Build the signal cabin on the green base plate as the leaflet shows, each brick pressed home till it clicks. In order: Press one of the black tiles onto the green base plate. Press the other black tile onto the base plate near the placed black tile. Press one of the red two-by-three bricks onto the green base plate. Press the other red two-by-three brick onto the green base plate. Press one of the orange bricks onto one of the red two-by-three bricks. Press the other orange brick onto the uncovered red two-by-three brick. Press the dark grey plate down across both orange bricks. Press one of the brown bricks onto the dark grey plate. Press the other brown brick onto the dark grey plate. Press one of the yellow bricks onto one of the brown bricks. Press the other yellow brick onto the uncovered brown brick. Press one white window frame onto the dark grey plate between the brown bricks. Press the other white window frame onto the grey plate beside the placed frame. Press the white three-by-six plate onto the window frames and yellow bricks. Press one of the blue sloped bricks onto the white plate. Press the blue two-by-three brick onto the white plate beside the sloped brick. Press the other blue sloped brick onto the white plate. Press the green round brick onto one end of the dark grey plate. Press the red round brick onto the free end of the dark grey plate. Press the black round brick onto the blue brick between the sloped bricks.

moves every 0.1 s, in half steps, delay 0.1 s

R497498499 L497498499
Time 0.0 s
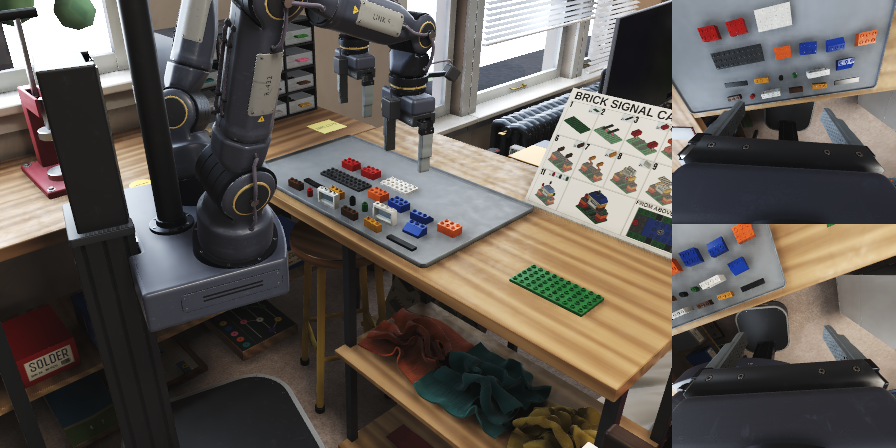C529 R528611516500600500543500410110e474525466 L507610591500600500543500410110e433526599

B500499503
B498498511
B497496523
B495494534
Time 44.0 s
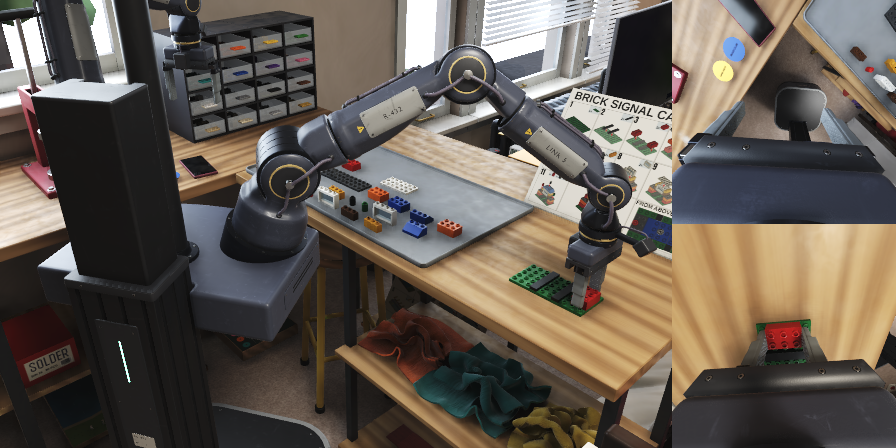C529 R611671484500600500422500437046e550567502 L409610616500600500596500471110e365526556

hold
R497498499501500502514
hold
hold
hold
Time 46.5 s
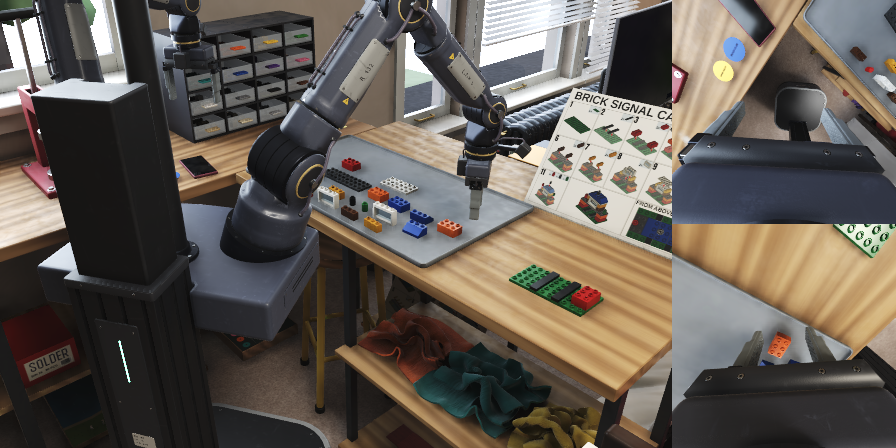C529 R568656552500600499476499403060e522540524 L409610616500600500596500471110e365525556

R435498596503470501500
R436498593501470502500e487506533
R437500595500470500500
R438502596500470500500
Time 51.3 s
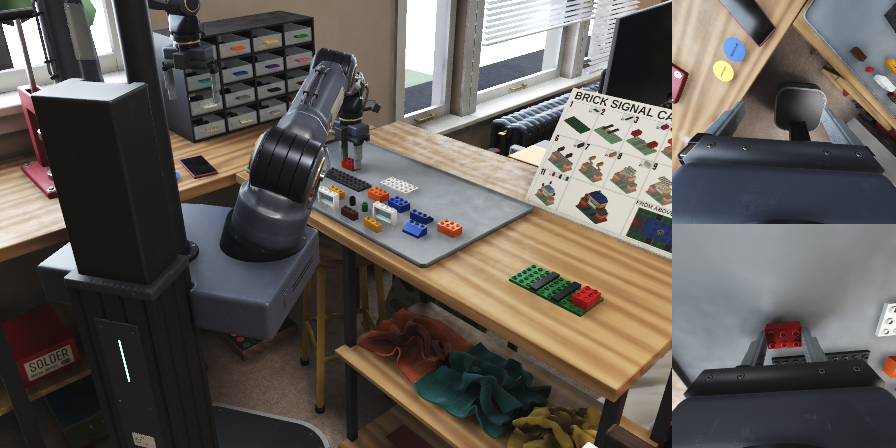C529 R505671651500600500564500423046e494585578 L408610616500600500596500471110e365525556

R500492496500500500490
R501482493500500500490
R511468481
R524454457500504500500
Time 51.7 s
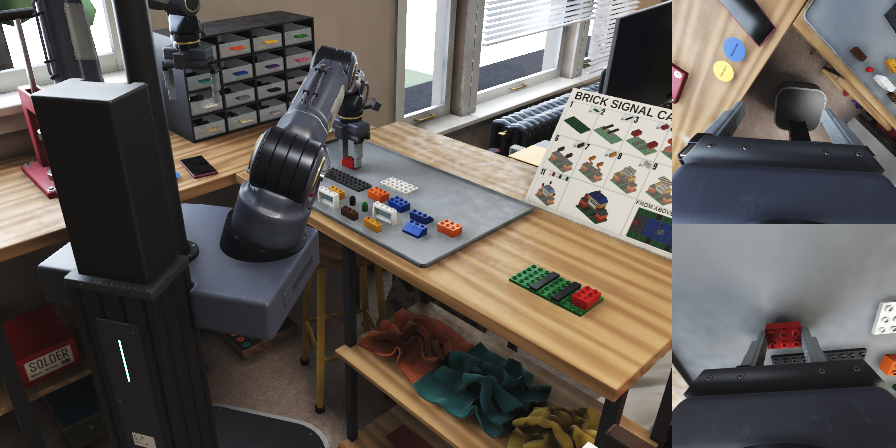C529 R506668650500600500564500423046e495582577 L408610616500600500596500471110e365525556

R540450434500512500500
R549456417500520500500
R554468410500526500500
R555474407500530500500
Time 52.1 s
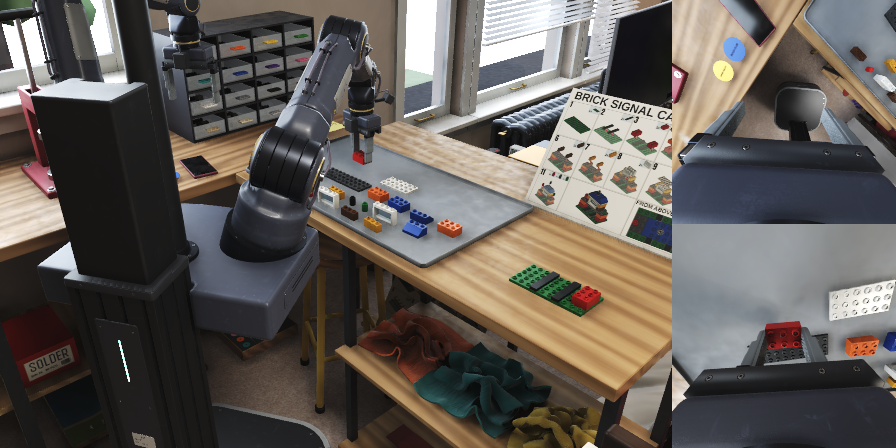C529 R514660637500600501556500417046e500567570 L408610616500600500596500471110e365525556

R556480404498534501500
R558484403498534501500
R556488404500534500500
R558488403500534500500
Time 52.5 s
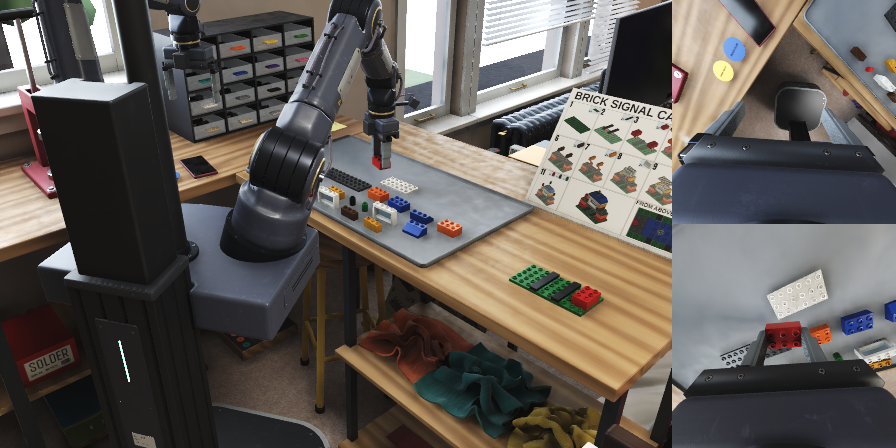C529 R526657617500600500534500406046e506553558 L408610616500600500596500471110e365525556

R556490404500534500500
R560492403498534501500
R556496404498534501500
R558496403500536500500
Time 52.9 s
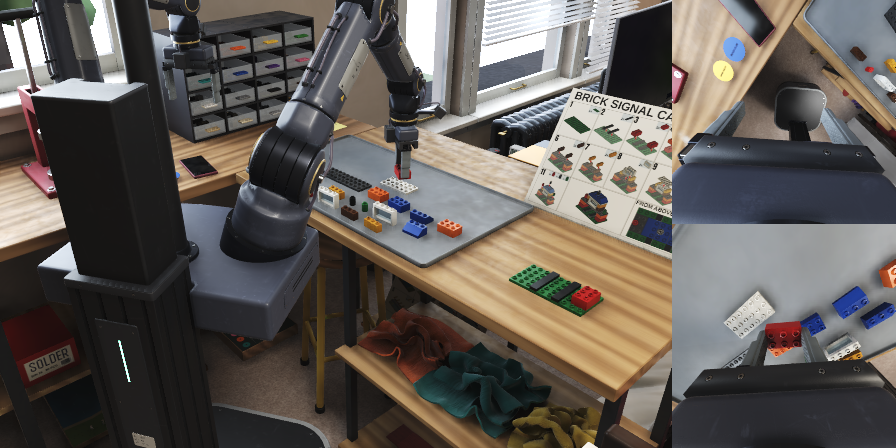C529 R538655597500600500510500401046e511545546 L408610616500600500596500471110e365525556

R556498404500534500500
R556498404500534500500
R558500403497534499500
R557500402497534499500
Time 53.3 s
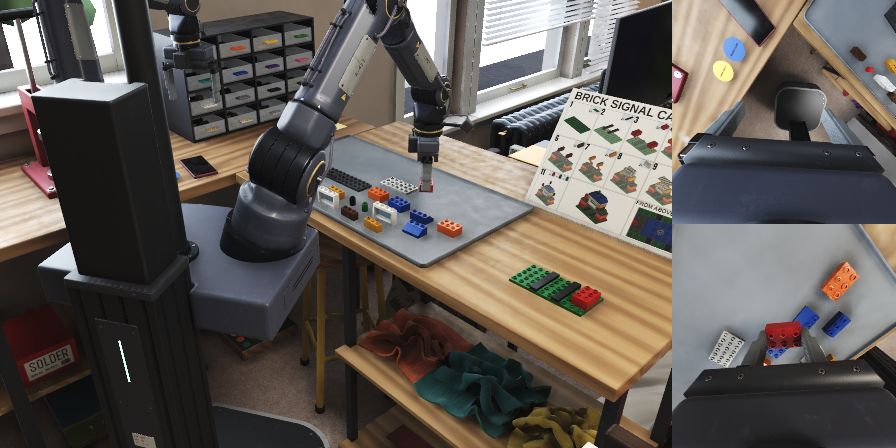C529 R550655577500600500485500401046e515540536 L409610616500600500596500471110e365525556

R556502404500534500500
R558504403500534500500
R556506404500534500500
R558506403500534500500
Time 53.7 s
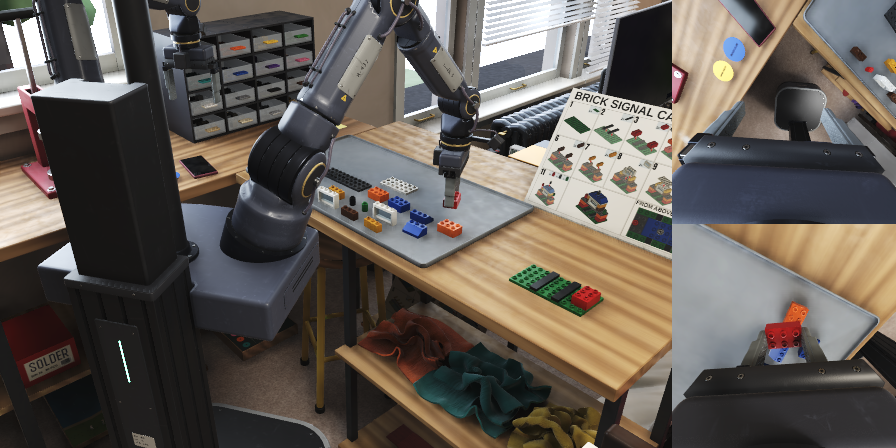C529 R562656557500600500461500408046e519539528 L409610616500600500596500471110e365525556

R556508404499534498500
R558508403499534498500
R557510406500534500500
R556514404500534500500e536520469
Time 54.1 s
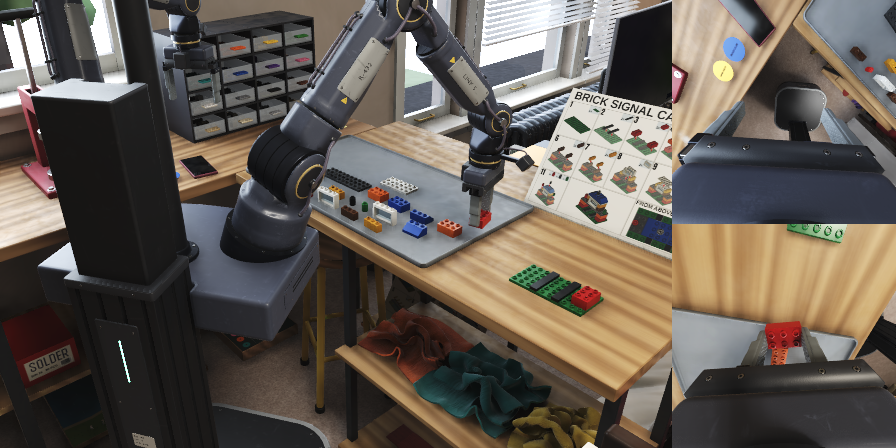C529 R575658535500600500437500422046e525541520 L409610616500600500596500471110e365525556

R556518404500532500500
R554520405499526498500
R550524414499518498500
R541528429500510500500
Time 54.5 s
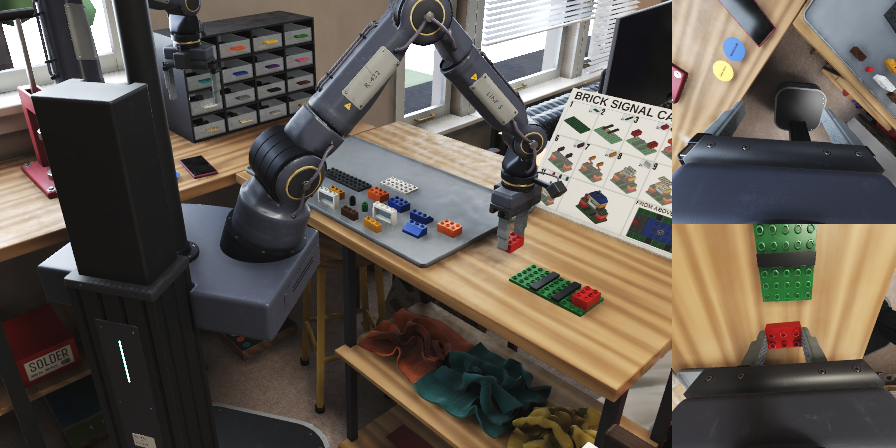C529 R585662518500600500424500435046e531545515 L409610616500600500596500471110e365525556

R530528448
R517524470
R506516486501500497500
hold
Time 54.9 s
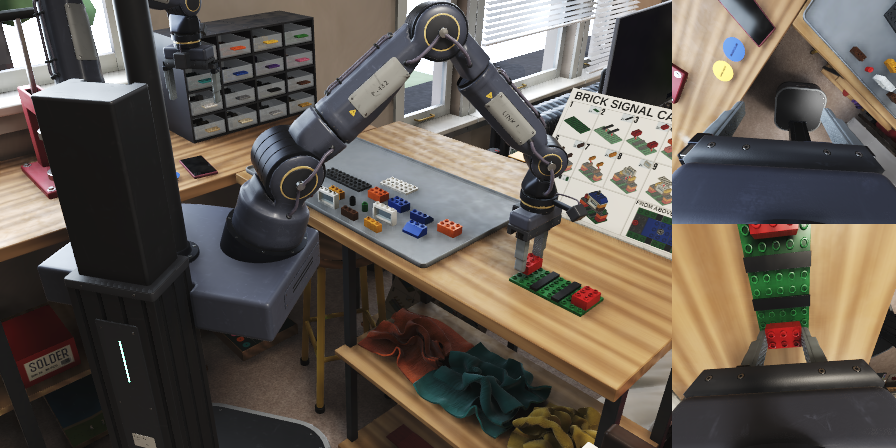C529 R592668509500600500422500437046e538552512 L409610616500600500596500471110e365525556

hold
hold
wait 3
R496498502
hold
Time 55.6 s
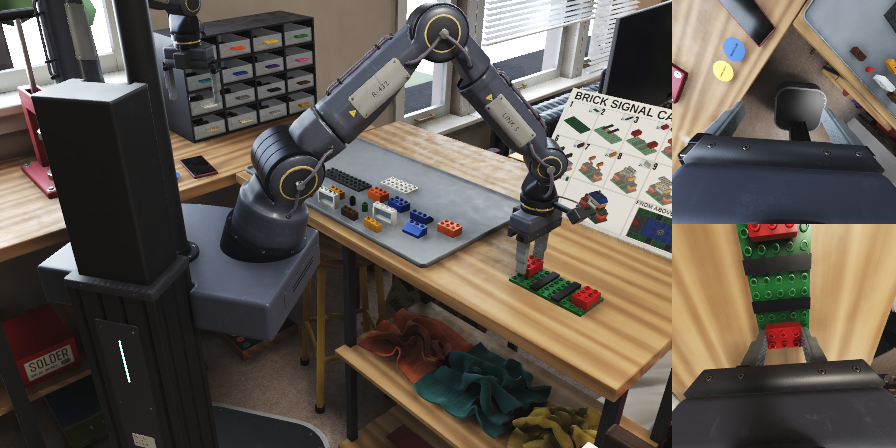C529 R591668509500600500422500437046e538552512 L409610616500600500596500471110e365525556

hold
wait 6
R499500498
R497504499498500501500
R497506499
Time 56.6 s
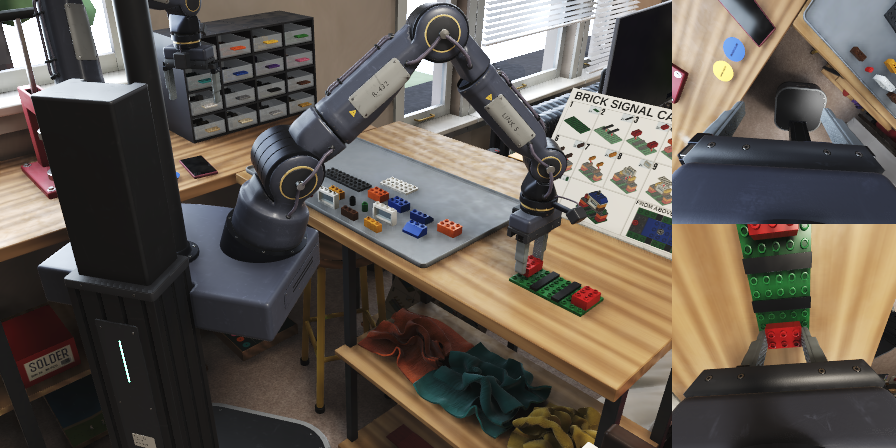C529 R591669509500600500422500437046e538552512 L409610616500600500596500471110e365525556

hold
R499502498
hold
R497502499
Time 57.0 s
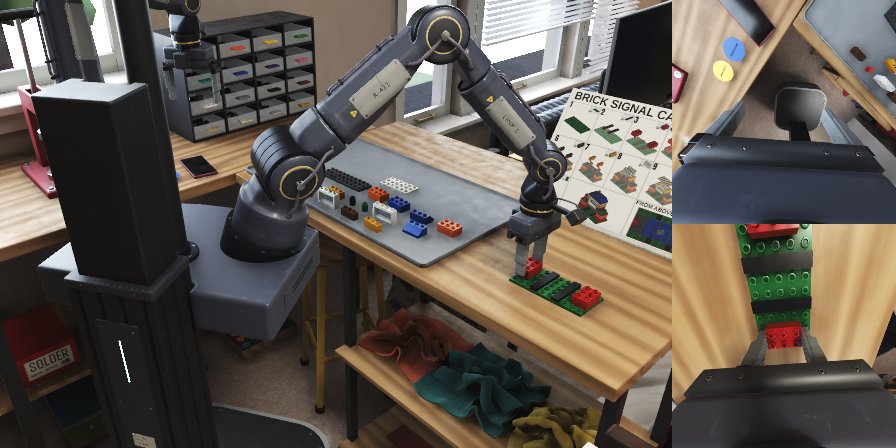C529 R591670509500600499422499437046e539553513 L409610616500600500596500471110e365525556

R497502499
R497510499
R497518499
R497526499
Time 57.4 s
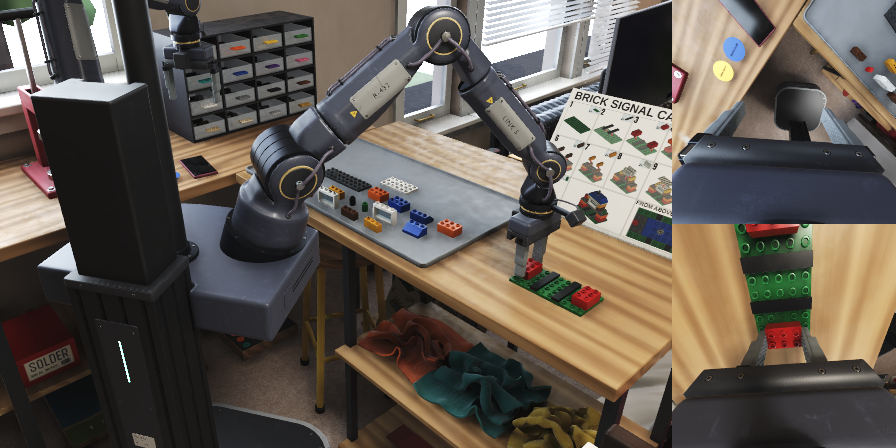C529 R591671509500600499422500437046e540553513 L408610616500600500596500471110e365525556

R497528499
R497528499
R497526499
R497514499
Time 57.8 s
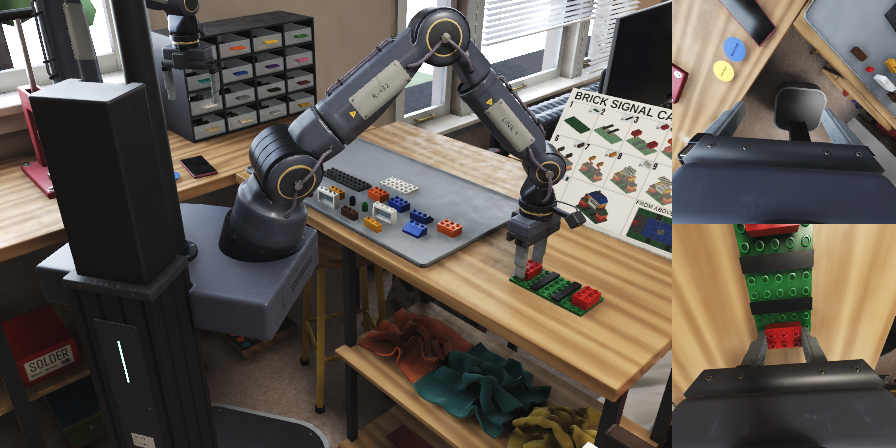C529 R591671509500600499422500437046e540554513 L408610616500600500596500471110e365525556

R497502499
R497500499
R497498499
hold
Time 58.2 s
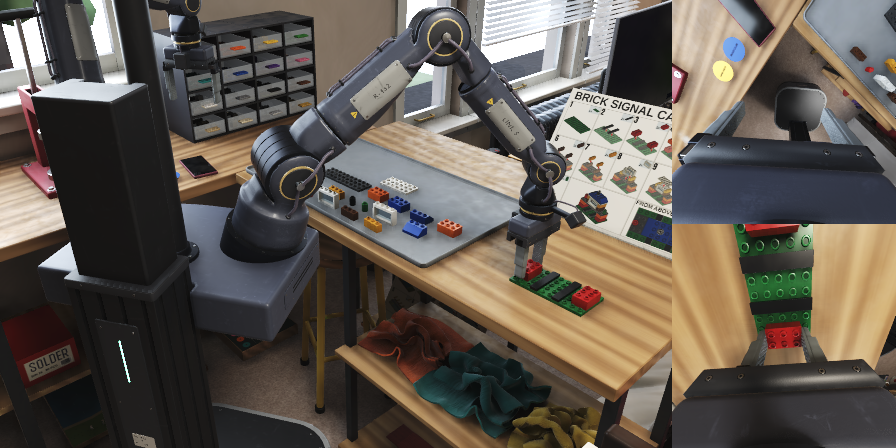C529 R591671509500600499422500437046e540553513 L409610616500600500596500471110e365526556

hold
R497498499501500502514
hold
hold
R497500499
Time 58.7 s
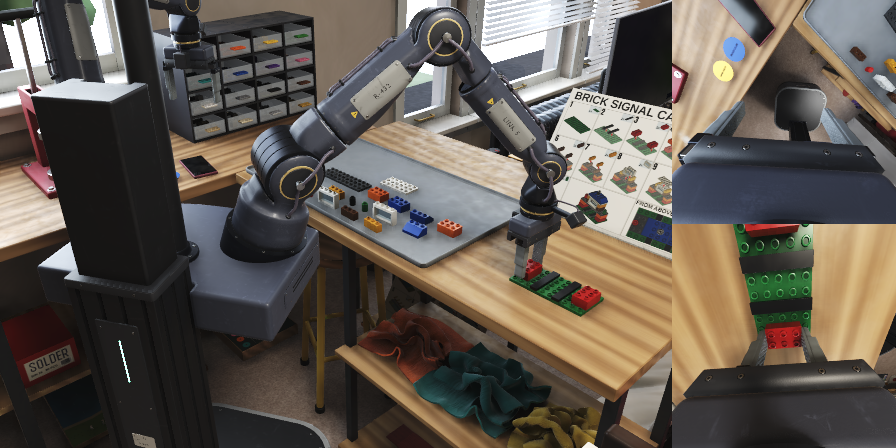C529 R591671509499600499422499437046e540553513 L409610616500600500596500471110e365525556

hold
hold
R497496499
R496486502
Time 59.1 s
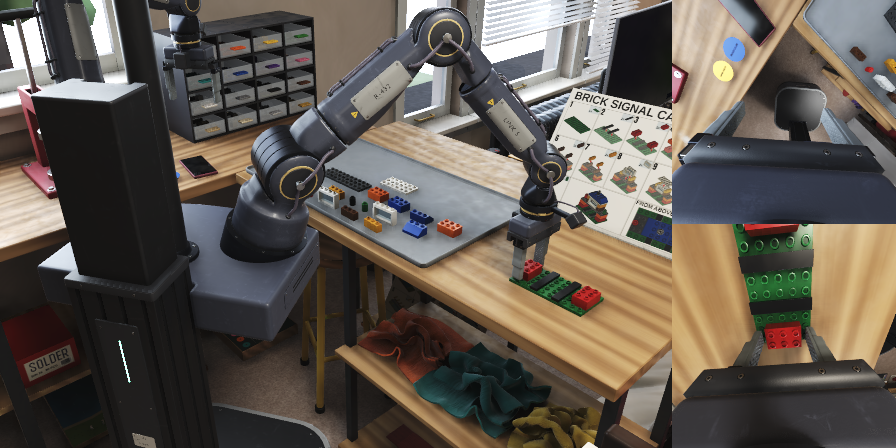C529 R591671509499600500422499437060e540554513 L409610616500600500596500471110e365525556

R494474505499498498500
R484464519499488498500
R476462529500476500500
R474470534502468499500
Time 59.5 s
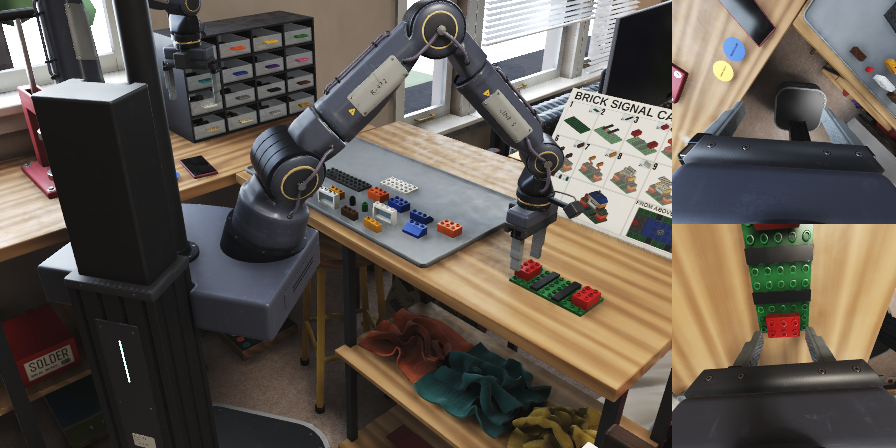C529 R589665513500600499428499431060e536549513 L409610616500600500596500471110e365525556

R474480530500464500500
R476484529500462500500
R475486532500460500500
R475488532500460500500
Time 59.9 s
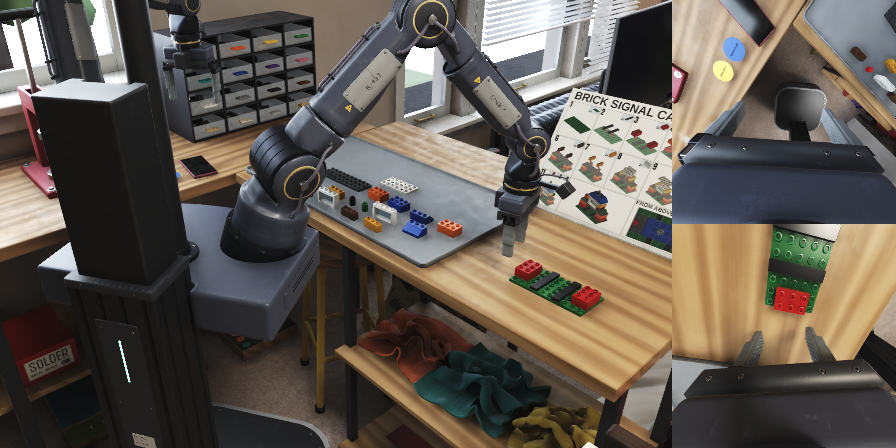C529 R585662519500600500446500416060e533545513 L409610616500600500596500471110e365525556

R475492532500460500500
R474492534500460500500
R474494533500460500500
R474494533500462500500
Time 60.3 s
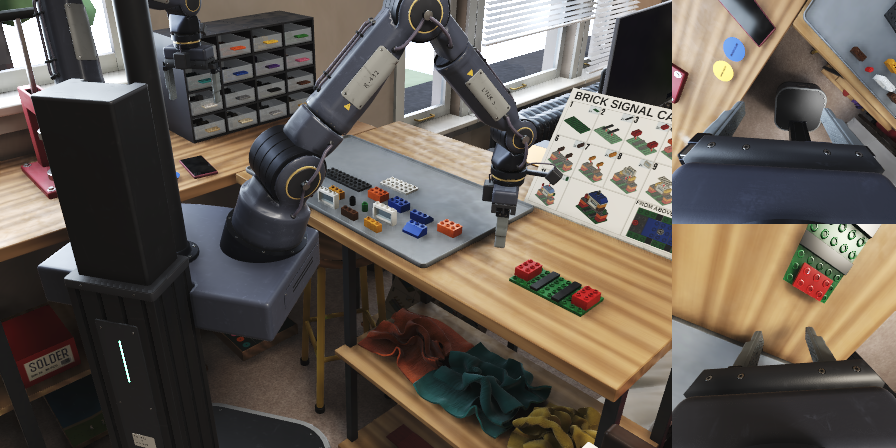C529 R580660526500600499472499404060e530543513 L409610616500600500596500471110e365525556

R475496532501462502500
R475496532501462502500
R474496530500462500500
R474496533502462499500
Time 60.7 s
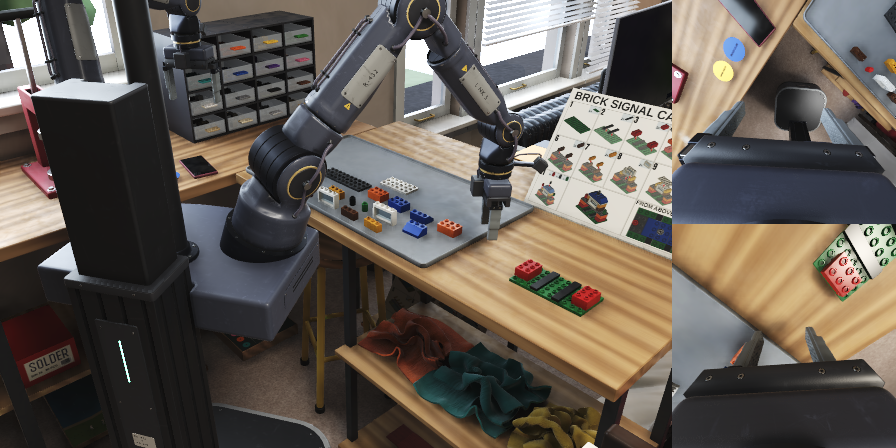C529 R574660534500600499504499400060e528541514 L409610616500600500596500471110e365525556

R474498533502460499500
R475500532500460500500
R475502532500462500500
R475502532500462500500
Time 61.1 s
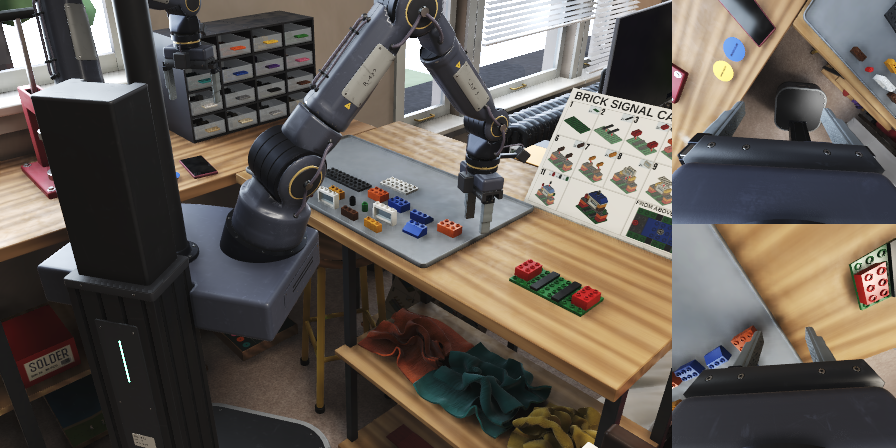C529 R569660541500600500532500405060e527540515 L409610616500600500596500471110e365525556

R474502533500462500500
R474504533500460500500
R474506533500462500500
R472510538500468500500
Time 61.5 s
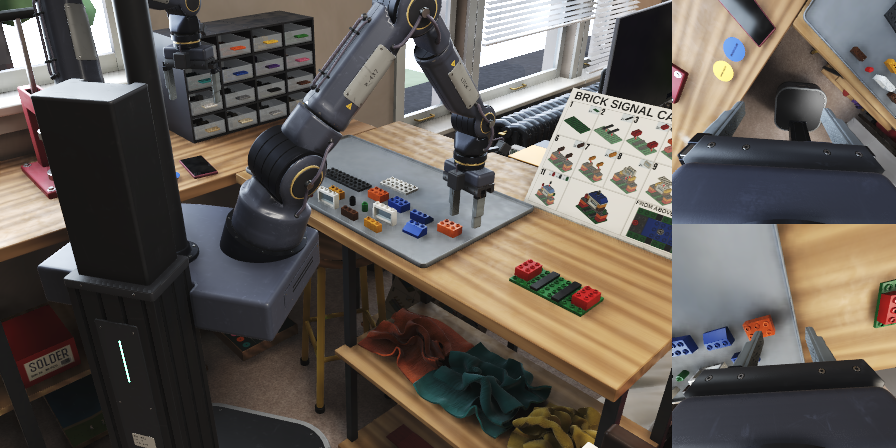C529 R564661548500600500557500418060e526541517 L409610616500600500596500471110e365525556

R469514542500478500500
R474518533500488500500
R483518519
hold
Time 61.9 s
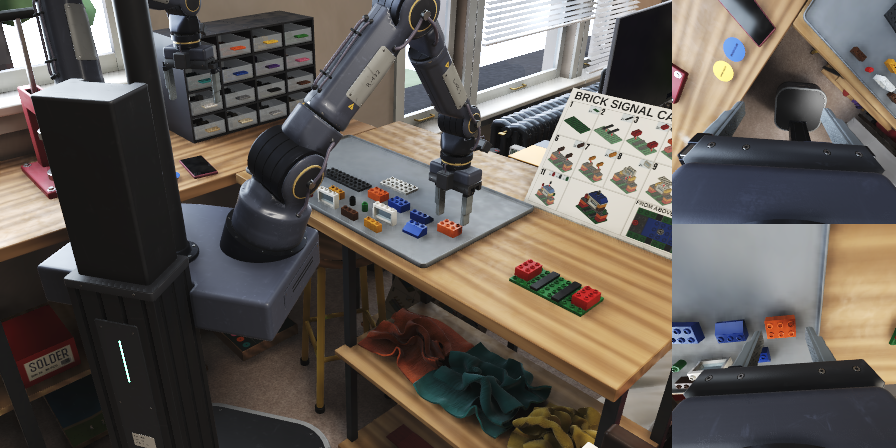C529 R559665555500600499566500425060e527543522 L409610616500600500596500471110e365525556

R498502501
hold
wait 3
R499510498
R499522498
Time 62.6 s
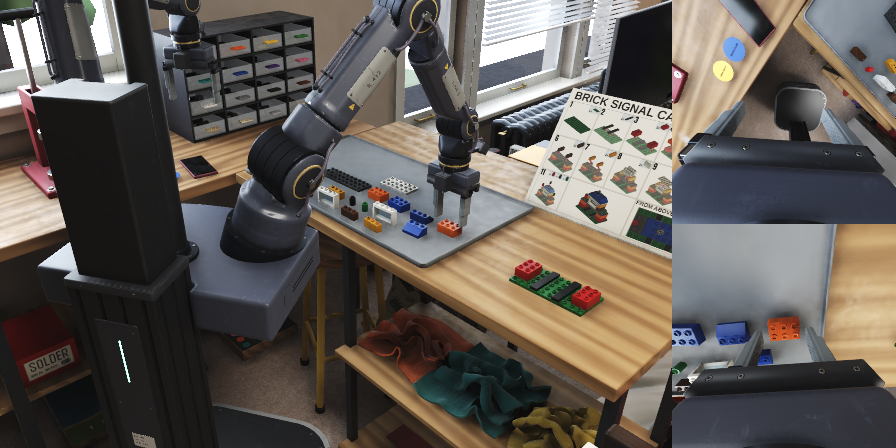C529 R559665555500600500565500424060e527543522 L409610616500600500596500471110e365525556

R499530498
R499526498
R497516499
hold
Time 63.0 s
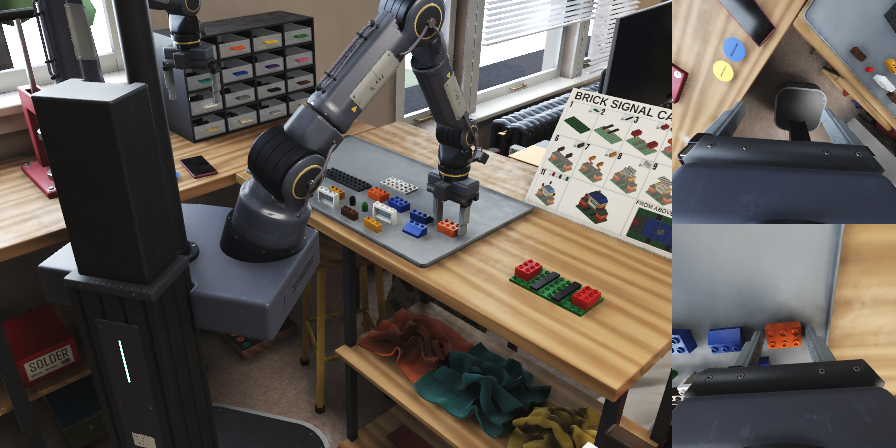C529 R559672555500600500565500424060e530547525 L409610616500600500596500471110e365525556

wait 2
R499498498500500500460
R499498498500500500460
R499498498502500499460
hold
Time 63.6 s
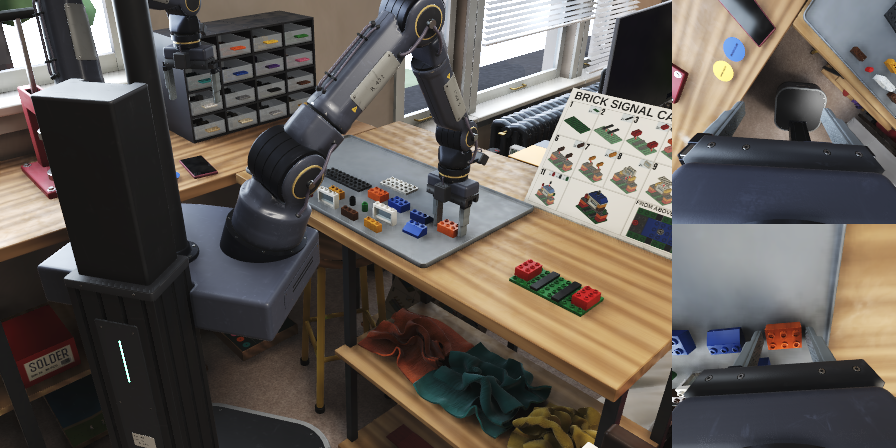C529 R559672555500600500565500424054e530547525 L409610616500600500596500471110e365525556

R497498499500500500460
R497498499500500500490
R501492497500500500490
R503480492500500500490
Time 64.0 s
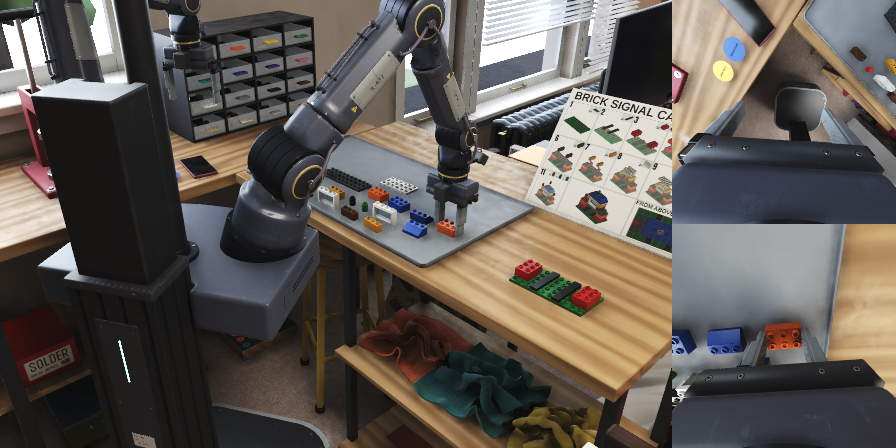C529 R559671555500600500565500424046e530547525 L409610616500600500596500471110e365525556

R514466478500506500500
R527458460500516500500
R538460446500526500500
R539466443500534500500
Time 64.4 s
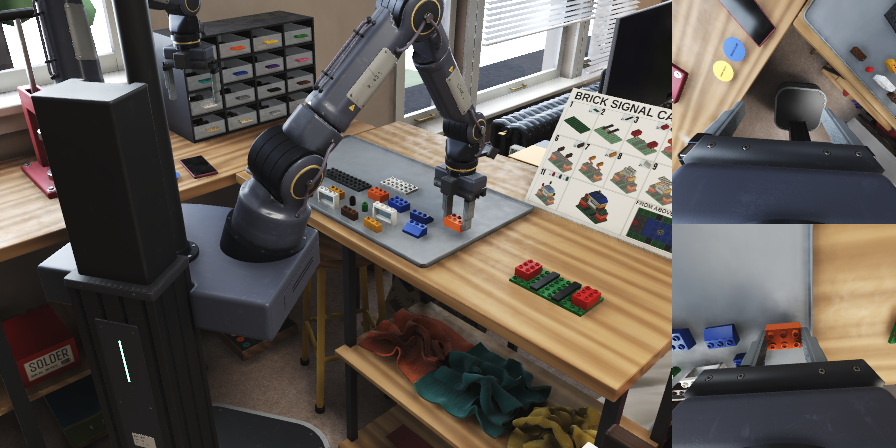C529 R564664548500600500557500418046e528542518 L409610616500600500596500471110e365525556

R538476446500538500500
R537480447500540500500
R538482446500540500500
R538484444500540500500
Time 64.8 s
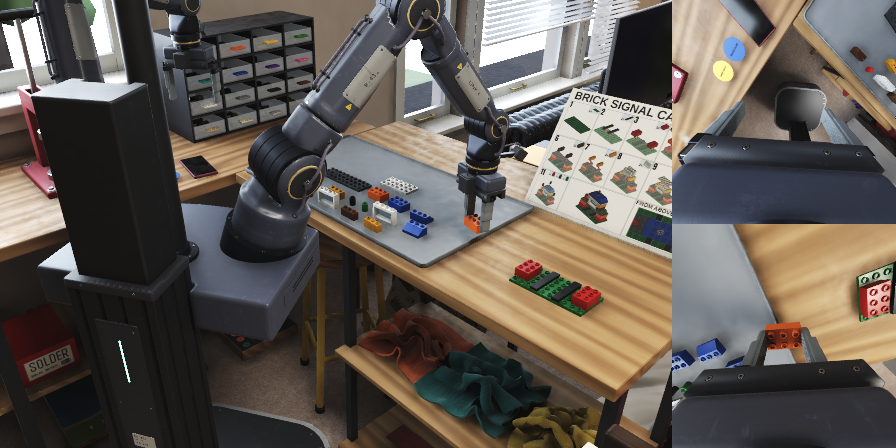C529 R573659537500600500532500405046e528541513 L409610616500600500596500471110e365525556

R538486446500540500500
R538488446500540500500
R538488446499538498500
R538490444499540498500
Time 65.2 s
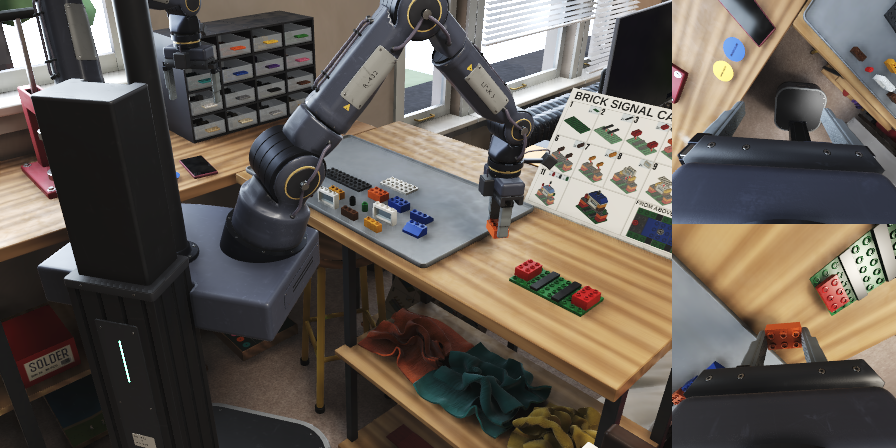C529 R580657527500600500507500400046e529541511 L409610616500600500596500471110e365525556

R538492446500540500500
R539494443500540500500
R538494444500540500500
R538494446500540500500
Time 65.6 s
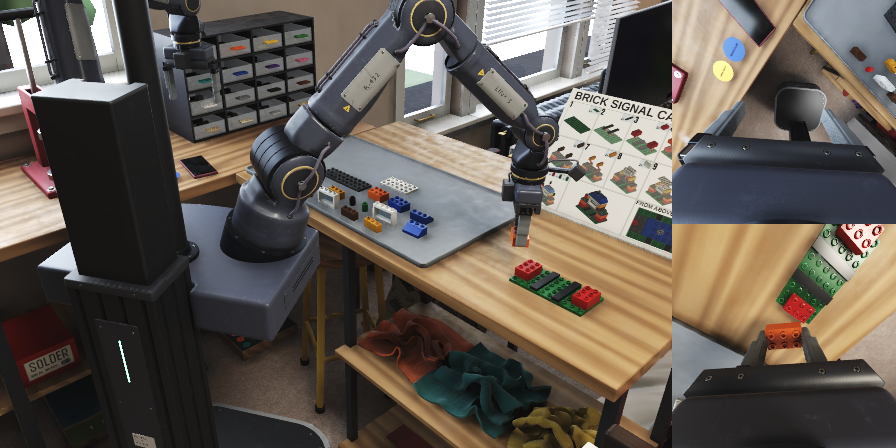C529 R589656514500600500475500403046e532544509 L409610616500600500596500471110e365525556

R539496443500540500500
R538498446499538498500
R538498444499540498500
R538500446500540500500
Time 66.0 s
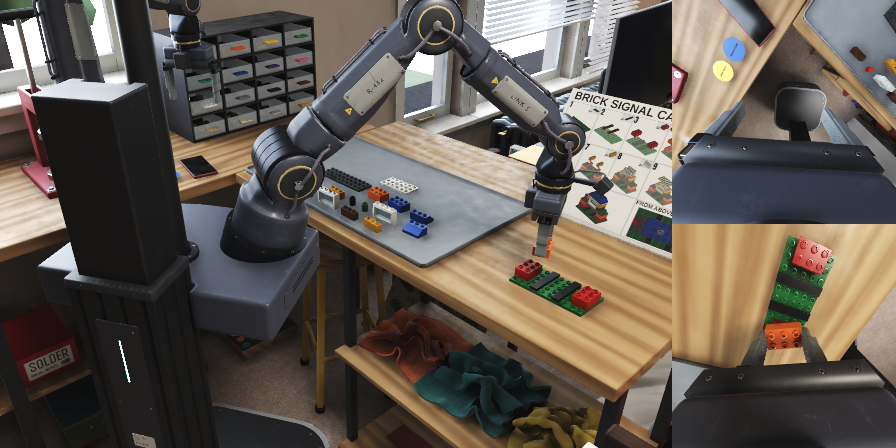C529 R597656504500600500452500412046e535547507 L409610616500600500596500471110e365525556

R539504443500540500500
R540508441501540497500
R540514441501536497500
R540522441500526500500
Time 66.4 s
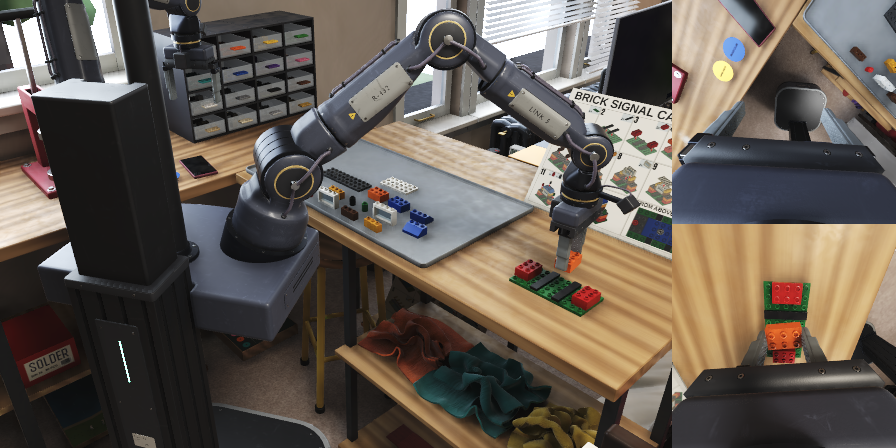C529 R606658491500600500427500432046e542555505 L409610616500600500596500471110e365525556

R534528450500514500500
R519528471
R507518488
R501506497
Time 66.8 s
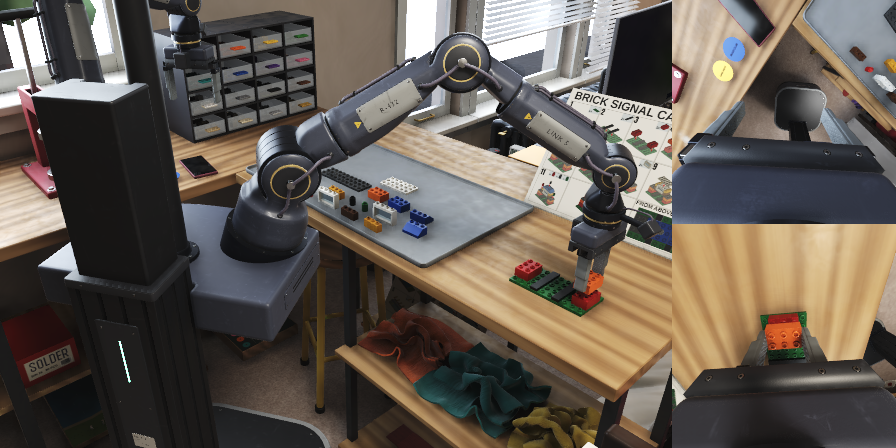C529 R612663484500600500422500437046e547562502 L409610616500600500596500471110e365525556

hold
hold
hold
R497498499
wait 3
R497502499500502500500
R497504499499502503500
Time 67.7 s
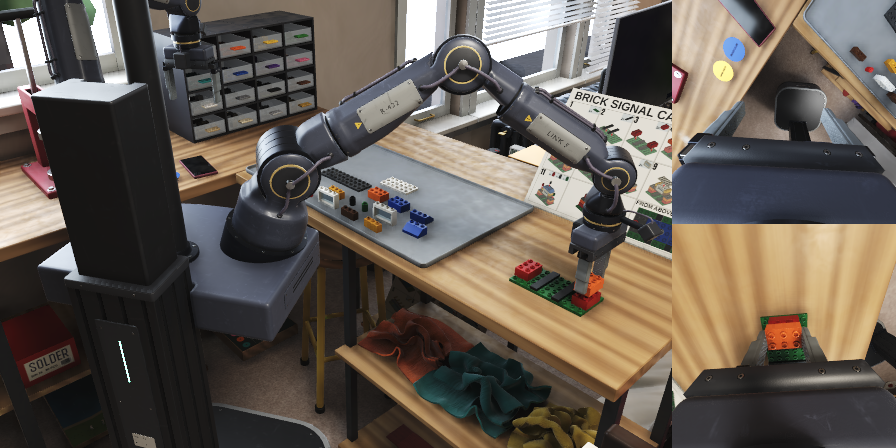C529 R612664484500600500422500437046e547563502 L409610616500600500596500471110e365525556

R497506499
R499504498500500500500
hold
R496500497
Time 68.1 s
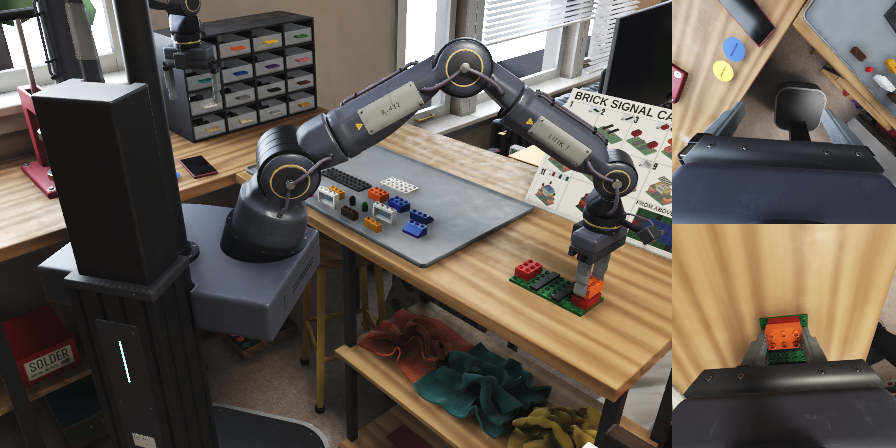C529 R612665484499600500422499438046e548564502 L409610616500600500596500471110e365525556

R497502499
R497504499
R497512499
R497522499
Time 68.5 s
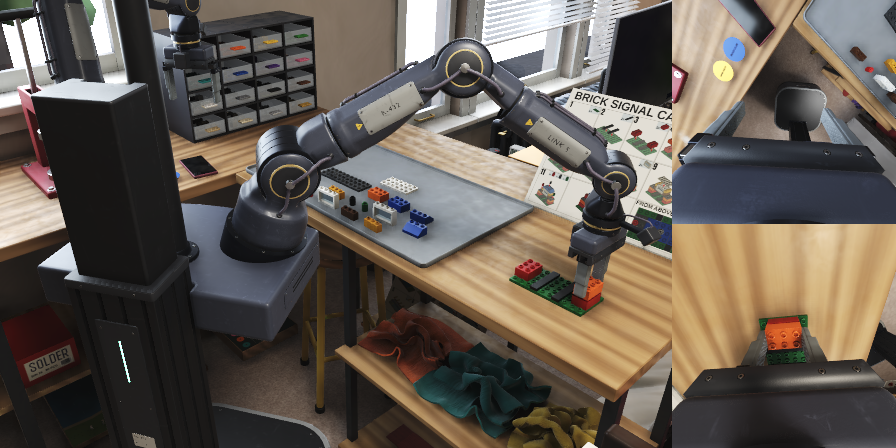C529 R612666484500600500422499437046e548565502 L409610616500600500596500471110e365525556

R497530499
R497534499
hold
R497530499
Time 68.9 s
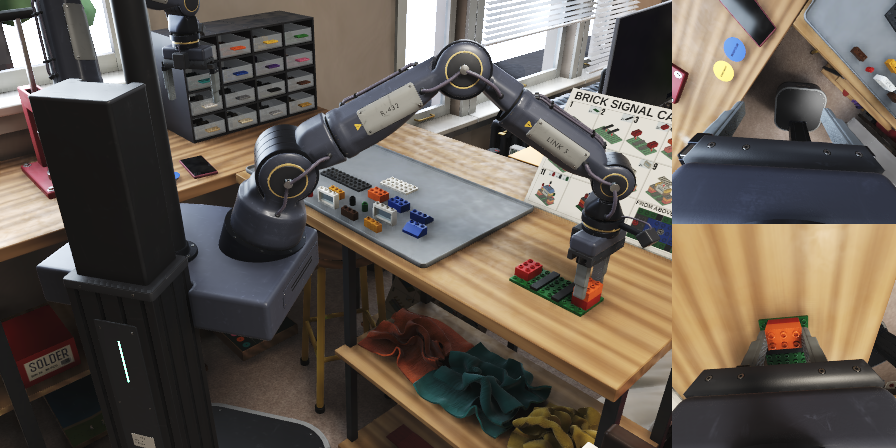C529 R612666484500600500422500437046e549566502 L408610616500600500596500471110e365525556

R497516499
R497502499
R497498499
hold
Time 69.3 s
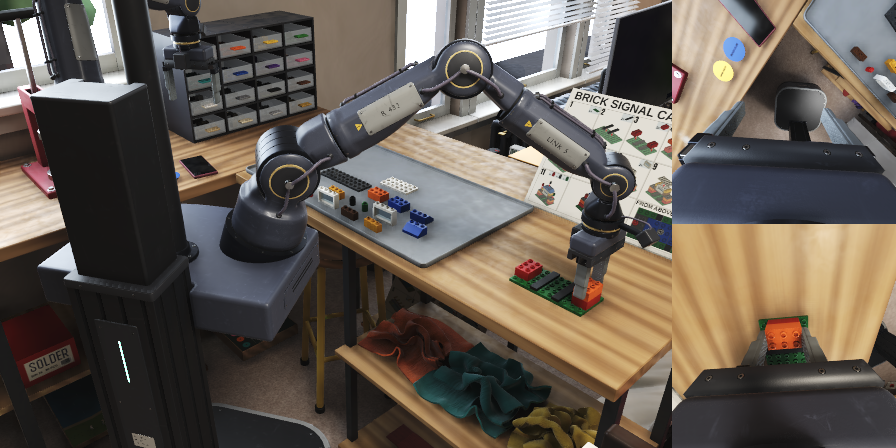C529 R612666484500600500422500437046e548565502 L409610616500600500596500471110e365526556

hold
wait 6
R497500499500500500514
hold
hold
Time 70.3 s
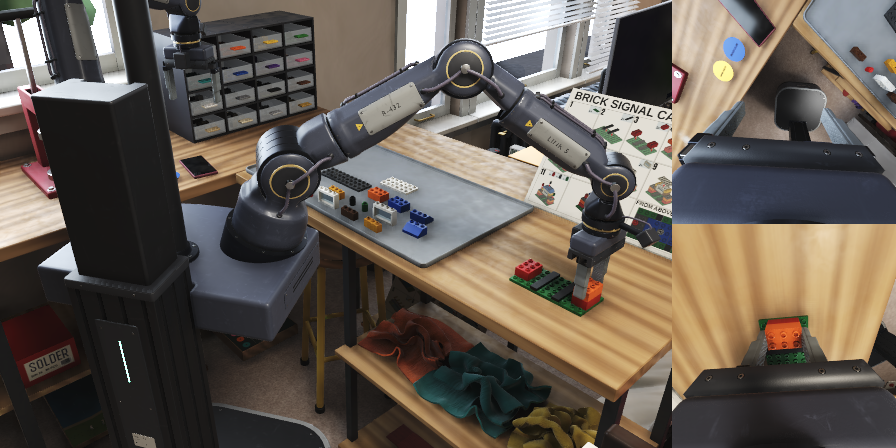C529 R612666484500600500422500438046e548565502 L409610616500600500596500471110e365525556

hold
R497498499
hold
R495494503
R487488511
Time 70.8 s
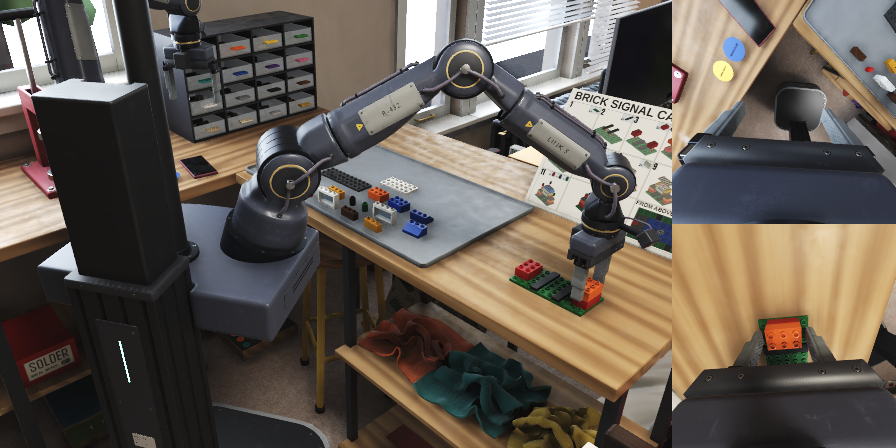C529 R611667484499600500422499438060e548565502 L409610616500600500596500471110e365525556

R475482527500498500500
R460480550500494500500
R442482570500484500500
R434486580500474500500
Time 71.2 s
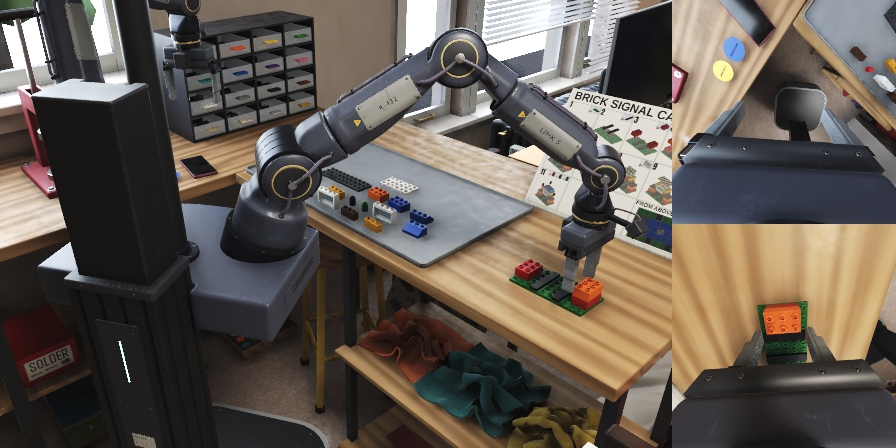C529 R606664492499600500424499435060e543557506 L409610616500600500596500471110e365525556

R430488585500466500500
R431490587500464500500
R432492584500462500500e464462513
R432492584501462502500e466466512
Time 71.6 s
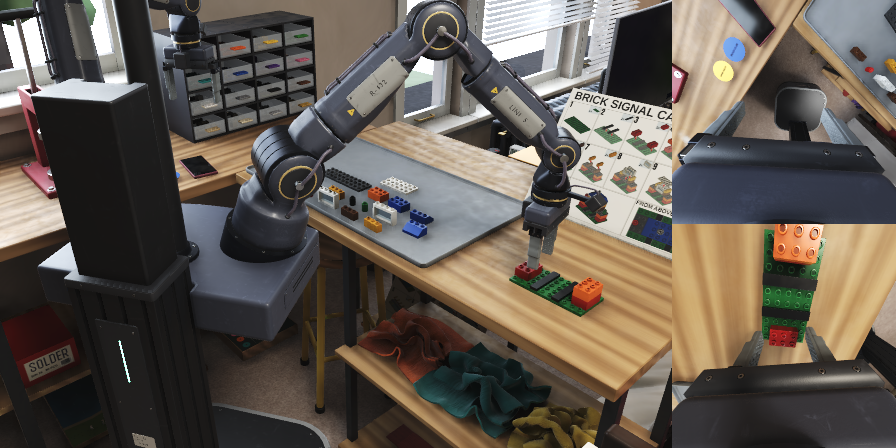C529 R592662510500600499441499419060e535547511 L409610616500600500596500471110e365525556

R431492587501460502500
R432494586500462500500
R431496587500462500500
R432496584502462499500
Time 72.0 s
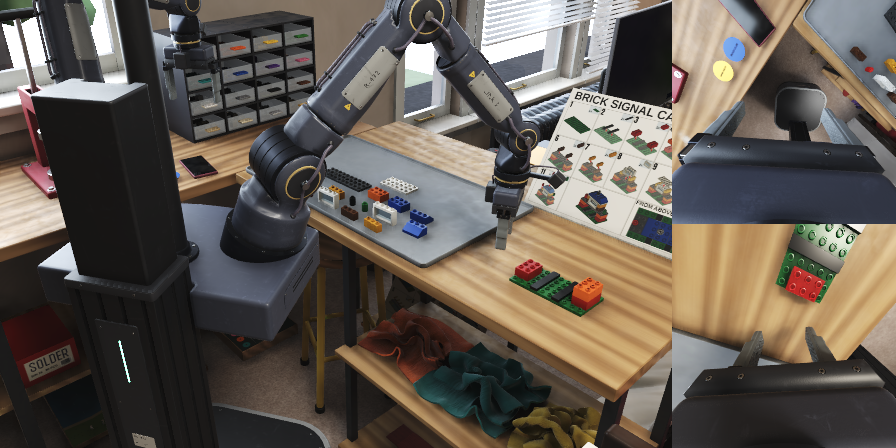C529 R578661528500600499467499406060e528542515 L409610616500600500596500471110e365525556

R432496584502462499500
R430498585500462500500
R432498584500462500500
R431498587501460502500
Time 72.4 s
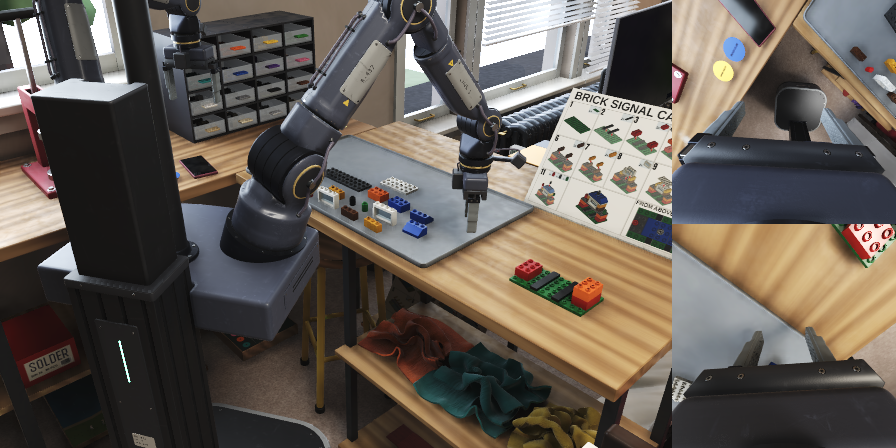C529 R564660546500600499494499400060e523539521 L409610616500600500596500471110e365525556

R432498584501462502500
R431500587500460500500
R432500584500462500500
R432502584500462500500
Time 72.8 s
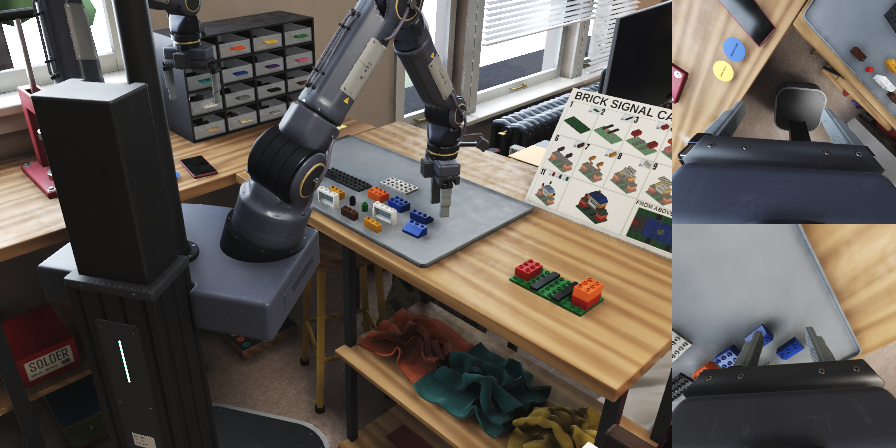C529 R550661564500600499522499402060e519539529 L409610616500600500596500471110e365525556

R432502584500462500500
R432504586502460499500
R431504587503462501500
R431506587501466502500
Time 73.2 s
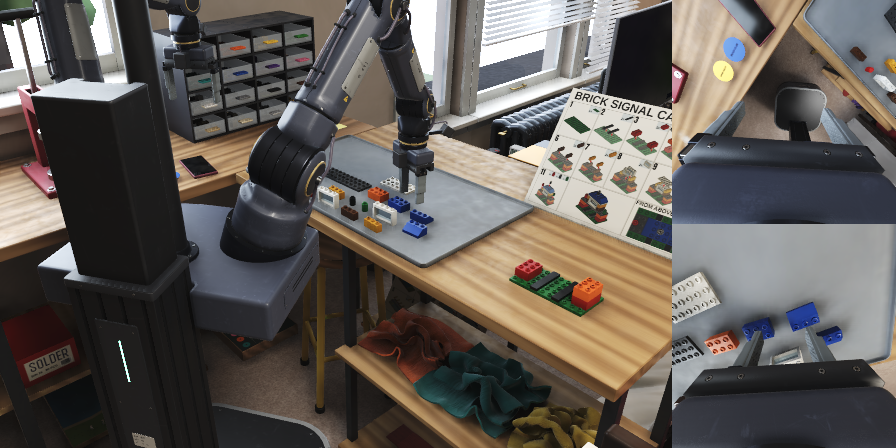C529 R538661579500600499545499411060e516541536 L409610616500600500596500471110e365525556

R434508580500476500500
R444510569500486500500
R456512552
R474514533
